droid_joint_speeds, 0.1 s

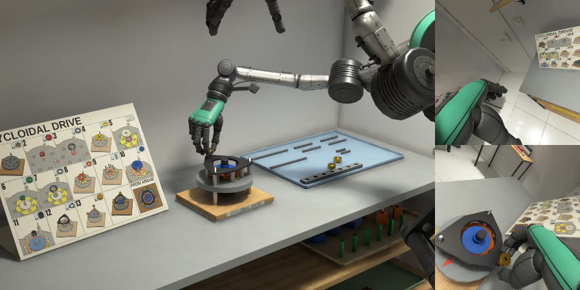R joints 54 36 -21 48 73 -79 -67, 600 -371 934, 2 0 -100, 58 81 1, 23, tips 15 27 124, 24 65 125, 6 66 125, -10 40 66, -21 39 60. L joints 98 27 -38 79 52 -115 30, 540 188 1366, 0 1 -100, -100 0 0, 96, tips 15 12 123, 21 -106 124, 4 -106 125, -13 -107 122, -28 -104 102. Torso joints 328. Base. Camera 624 1385 1572, -2 -94 -34, -100 3 0

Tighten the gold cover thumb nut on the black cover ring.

[-0.05, 0.02, 0.01, 0.08, -0.01, 0.03, 0.10, 0.80, 0.000, -0.018, 0.000, 0.001, 0.013, 0.003, 0.000, -0.023, 0.000, 0.000, 0.000, 0.000, 0.000, 0.000, 0.000, 0.00, 0.00, 0.00, -0.01, 0.00, 0.00, 0.00, 0.00, 0.000, 0.000, 0.000, 0.000, 0.000, 0.000, 0.000, 0.000, 0.000, 0.000, 0.000, 0.000, 0.000, 0.000, 0.000, 0.000, 0.000, 0.000, 0.00]
